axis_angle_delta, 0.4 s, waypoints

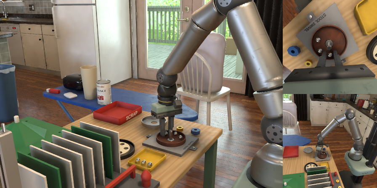R 454 -86 33, 1 0 -100, 49 87 0, 24. Base. Camera -58 817 533, 54 -78 -32, -83 -56 -2

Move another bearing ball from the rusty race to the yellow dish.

position: 0.0 0.0 0.5; gripper: 1.2
base: 0.0 0.0 0.0
